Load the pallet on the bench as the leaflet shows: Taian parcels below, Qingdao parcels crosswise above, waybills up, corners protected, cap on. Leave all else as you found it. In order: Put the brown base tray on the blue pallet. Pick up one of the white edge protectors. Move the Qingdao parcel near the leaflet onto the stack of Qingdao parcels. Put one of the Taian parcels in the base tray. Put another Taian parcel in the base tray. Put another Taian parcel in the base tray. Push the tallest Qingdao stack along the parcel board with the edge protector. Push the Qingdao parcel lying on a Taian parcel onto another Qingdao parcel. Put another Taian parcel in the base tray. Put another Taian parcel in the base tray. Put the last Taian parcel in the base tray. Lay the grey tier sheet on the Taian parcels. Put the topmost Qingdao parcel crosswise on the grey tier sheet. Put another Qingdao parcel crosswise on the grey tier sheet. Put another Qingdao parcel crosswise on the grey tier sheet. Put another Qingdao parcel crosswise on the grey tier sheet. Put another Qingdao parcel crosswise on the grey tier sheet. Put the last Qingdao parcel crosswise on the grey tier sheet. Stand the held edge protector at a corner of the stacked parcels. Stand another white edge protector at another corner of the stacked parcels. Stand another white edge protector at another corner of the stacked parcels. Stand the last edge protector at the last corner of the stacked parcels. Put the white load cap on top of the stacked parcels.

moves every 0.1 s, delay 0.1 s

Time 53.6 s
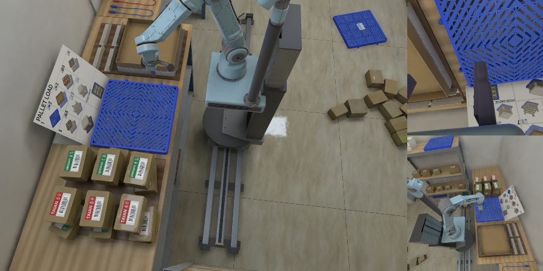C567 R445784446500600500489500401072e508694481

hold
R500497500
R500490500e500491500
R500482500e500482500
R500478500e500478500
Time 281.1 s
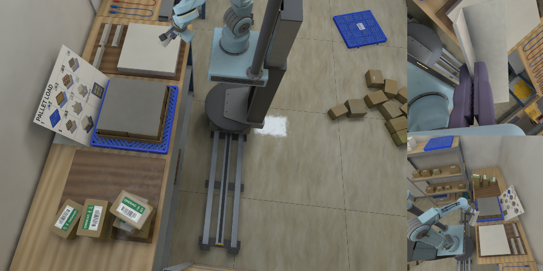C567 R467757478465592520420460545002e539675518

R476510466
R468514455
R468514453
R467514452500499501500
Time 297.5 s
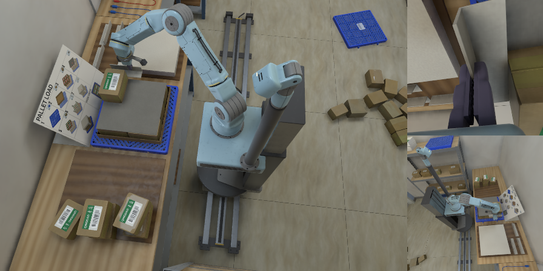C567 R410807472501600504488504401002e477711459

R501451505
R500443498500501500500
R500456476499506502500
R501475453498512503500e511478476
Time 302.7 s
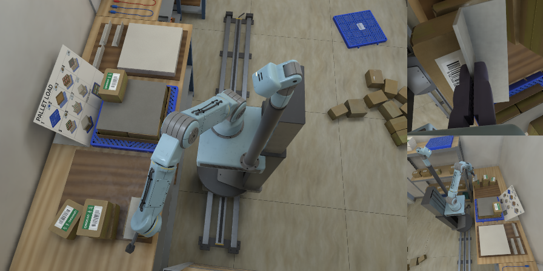C567 R442797277468595505406468510002e485710340

R550504473499500492500e511506485
R539504479499500494500
R522503487499500496500
R507501496
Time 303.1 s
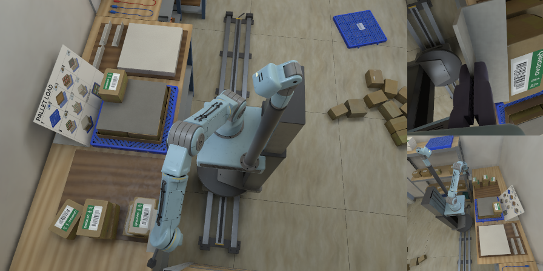C567 R460799267477597504403477511002e488711336

R500500500
hold
R500502500500500498500
R498513501499500489500
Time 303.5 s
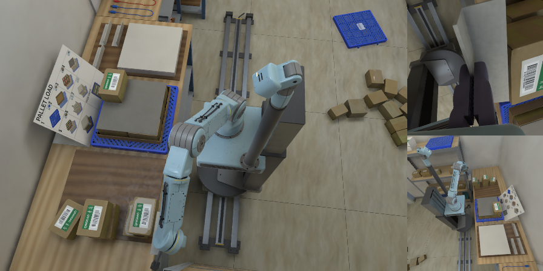C567 R462799266479598503403479511002e488712335

R496525501498500481500
R495538500498500484500
R499545500499500492500
R501538500
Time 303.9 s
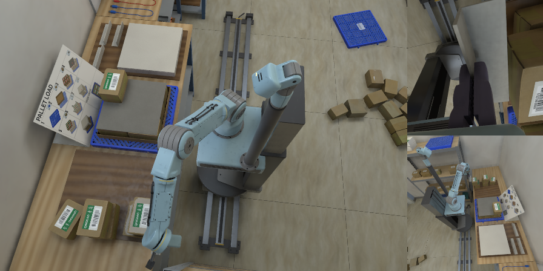C567 R461811266499600501401499511002e477722334

R500526500
R500514500
R499506500
R492501501e493504503
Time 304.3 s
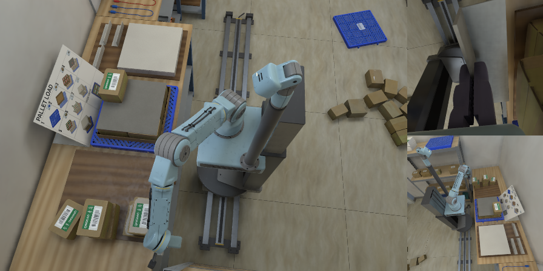C567 R461821266500600501401500511002e476726332

R485500502
R482500503
R482499502
R483500502
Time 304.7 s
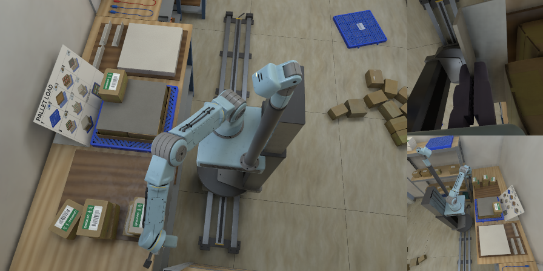C567 R456822267500600501401500511002e473728333

R484500502
R490500501
R496499500500500501500
R500495500501500504500
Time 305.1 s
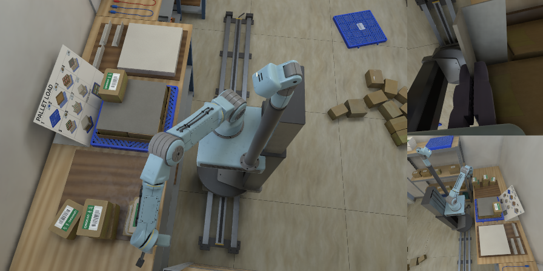C567 R449822267500600501401500511002e471729334

R501490500501500507500
R501487500501500507500
R501487500501500504500
R500491501
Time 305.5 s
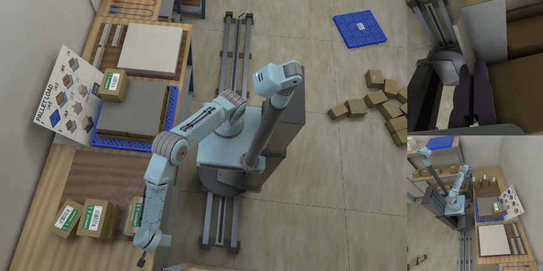C567 R450818267493600502401493511002e474726333

hold
R500499500
hold
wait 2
R495496513
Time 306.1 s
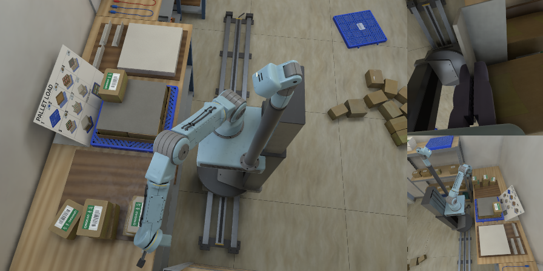C567 R450816267492600502401491511002e475724334

R488493527
R483490539
R482490544e489478532
R479489550e489477537
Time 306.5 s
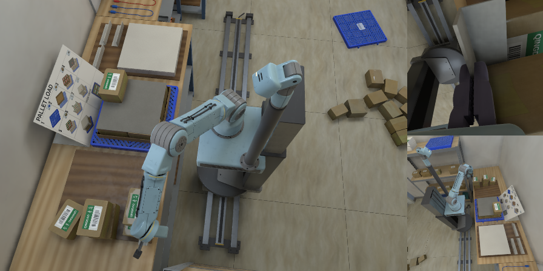C567 R444813280492600502401491511002e472716345

R476488555e491477539
R477487555e494479538
R477487555e496480538
R476487554e497483537
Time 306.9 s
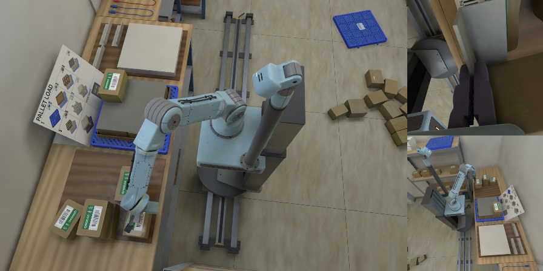C567 R436809300492600502401491511002e469708358

R475487555e497484537
R477488555e499486536
R477488554e500487535
R477487554e501489535
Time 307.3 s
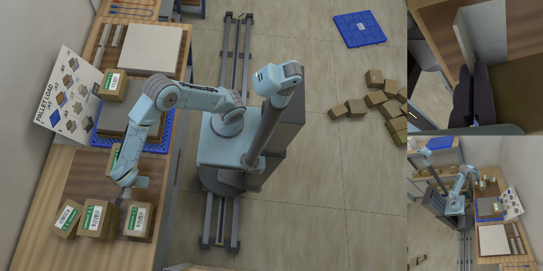C567 R425803324492600502401492511002e467701375

R476487556
R477488554
R477488555
R477487554501501501500
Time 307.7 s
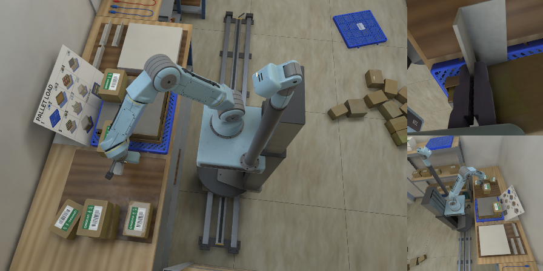C567 R415798348492600502401492511002e468697390

R477488554e500498530
R478489551
R479489548
R483491538
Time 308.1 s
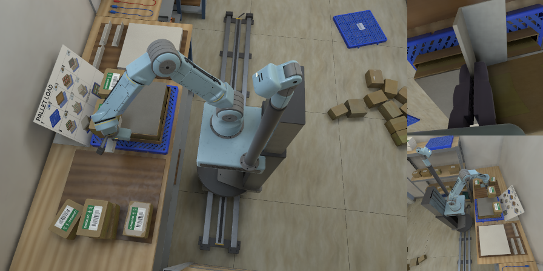C567 R405793372491600502401491512002e468696403

R486492531
R492496518
hold
hold
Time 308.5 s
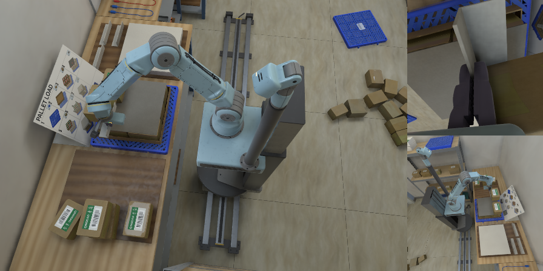C567 R399790385491600502401491512002e468696410

hold
hold
R500507500500500499500
R500516500500500498500
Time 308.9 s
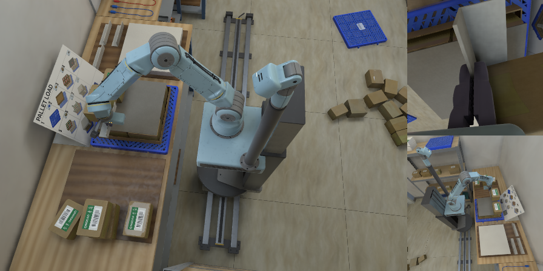C567 R399790385491600502401491512002e467697410

R499523500500500497500
R500527500500500497500
R500529501500500497500
R499528501500500496500e482518503
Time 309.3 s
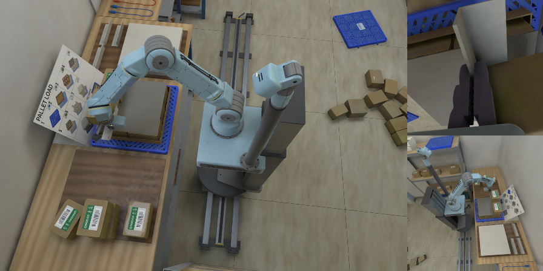C567 R399799385495600501401495512002e463701410

R498520500500500492500
R497510500499500488500
R496503500499500486500
R496499501499500485500
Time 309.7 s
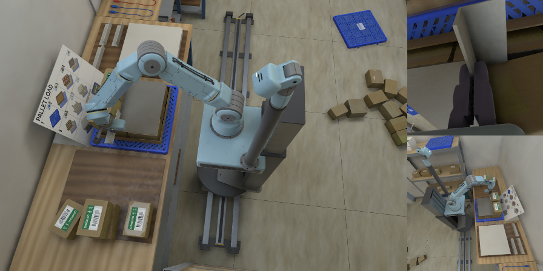C567 R398808385508600500401508512002e455709411

R497497501499500485500
R499497500499500487500
R506497499499500491500
R515498498
